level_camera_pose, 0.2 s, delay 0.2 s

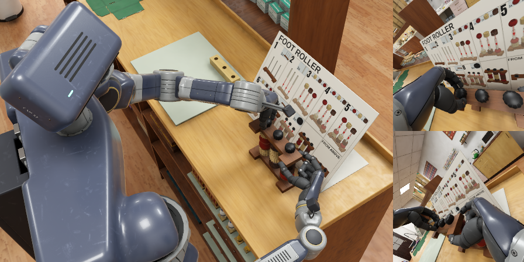R 170 976 660, -51 0 86, 86 1 51, 33, tips 15 13 124, 15 78 125, 6 45 63, -10 43 56, -22 42 51. L 111 949 785, 1 100 0, -46 0 -89, 26, tips 15 -25 125, 24 -67 125, 6 -67 126, -10 -40 66, -21 -39 60. Base. Camera 1972, -8 78 62, 100 10 0
R542744415449500586586501551033t500500500i500500500m500500500r500500500l500500500 L528737446501600500454500411026t500500500i500500500m500500500r500500500l500500500 B500500500

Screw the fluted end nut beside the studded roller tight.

R542744415448500586586500552018t502531493i504470492 L528738446500600500436500423007t501481495i499508497m499510496r500500495l501499495
